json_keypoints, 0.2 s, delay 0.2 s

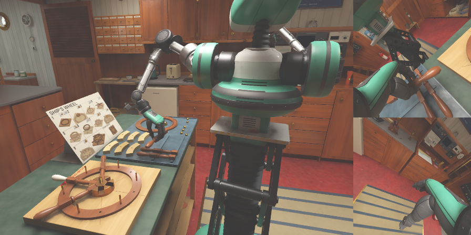R 596 14 471, 0 0 -100, 100 0 0, 96, tips 15 -12 123, 21 106 124, 4 106 125, -13 107 122, -28 104 102. L -75 426 120, -1 -2 -100, -1 100 -2, 14, tips 14 -32 124, 23 -62 126, 6 -62 126, -10 -43 56, -22 -41 51. Base. Camera -876 -70 558, 85 40 -34, 42 -91 -2
{"right": {"points": [596.3, 14.0, 591.0, 537.9, 14.1, 471.1, 653.9, 14.0, 470.8], "thumb": [14.9, -12.0, 123.1], "index": [21.1, 105.6, 124.2], "middle": [3.9, 106.3, 125.3], "ring": [-12.6, 106.7, 121.6], "little": [-28.2, 104.4, 102.2]}, "left": {"points": [-74.4, 428.4, 239.7, -75.7, 443.5, 119.4, -75.2, 409.2, 120.0], "thumb": [14.4, -32.3, 124.4], "index": [23.1, -61.7, 125.8], "middle": [5.6, -61.5, 125.8], "ring": [-10.0, -42.9, 55.6], "little": [-21.8, -41.4, 50.7]}, "base": [0.0, 0.0, 0.000]}

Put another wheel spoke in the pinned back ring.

{"right": {"points": [596.1, 13.8, 591.0, 537.8, 13.9, 471.2, 653.8, 13.8, 470.9]}, "left": {"points": [-148.2, 410.9, 243.7, -154.1, 416.6, 123.6, -143.5, 399.6, 124.0], "thumb": [16.8, -51.5, 117.6], "index": [21.8, -52.0, 122.8], "middle": [5.4, -51.9, 121.9], "ring": [-10.1, -43.2, 55.4], "little": [-21.1, -40.6, 51.2]}, "base": [-0.1, 0.0, 0.000]}
